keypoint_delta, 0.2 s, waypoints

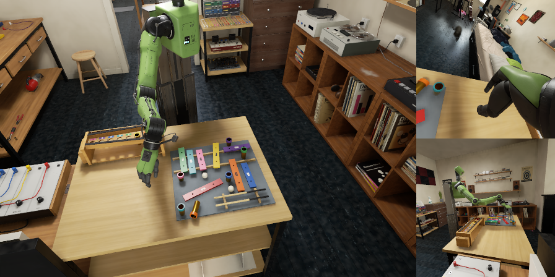R -252 802 635, -5 100 -1, -32 -2 -95, 22, tips 15 21 124, 15 73 126, 7 44 74, -10 40 66. Base. Camera 981, -2 68 74, 100 3 0

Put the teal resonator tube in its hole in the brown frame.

R500500500501500504498500496t500500500i500500500m500500500r500500500 B500500552
